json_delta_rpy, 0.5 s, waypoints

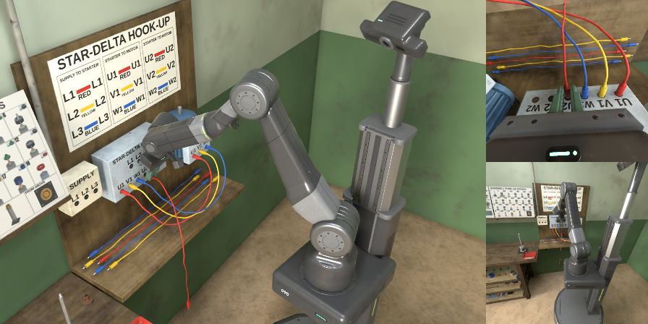R 216 -612 974, 6 -37 -93, 99 16 0, 12. Base. Camera 939 465 1903, -60 -56 -57, -68 73 0

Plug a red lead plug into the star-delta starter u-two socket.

{"arm": {"position": {"x": 2.6, "y": -16.1, "z": 1.1}, "rotation": {"roll": -0.3, "pitch": -0.1, "yaw": 0.0}, "grip": 0.00}, "base": {"forward": 0.0, "left": 0.3, "turn_left": 0.0}}
